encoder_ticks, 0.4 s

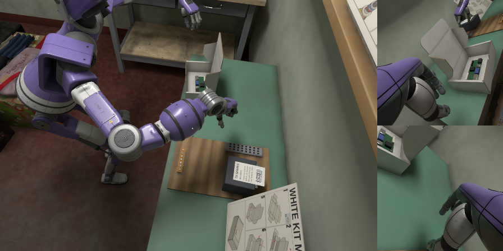R joints 100 58 -64 92 81 -54 -25, 620 -253 890, 24 -12 -96, 63 78 6, 35, tips 15 12 124, 15 81 126, 6 44 74, -10 40 66. L joints 69 67 -19 99 102 -71 -35, 522 303 947, 13 -17 -98, -59 78 -21, 21, tips 15 -29 124, 21 -64 125, 4 -65 125, -12 -65 122. Torso joints 342. Base. Camera 375 -833 1674, 9 58 -81, 99 -9 5
3187,2708,1317,3098,2965,1430,1759,35,15,12,124,15,81,126,6,44,74,-10,40,66,2831,2816,1829,3174,3212,1246,1646,21,15,-29,124,21,-64,125,4,-65,125,-12,-65,122,342,0,0,2048

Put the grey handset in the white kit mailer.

3209,2623,1367,2800,3152,1348,1266,35,15,12,124,15,81,126,6,44,74,-10,40,65,2832,2815,1829,3173,3212,1245,1646,21,15,-28,124,21,-64,125,4,-65,125,-12,-65,121,342,0,0,2048
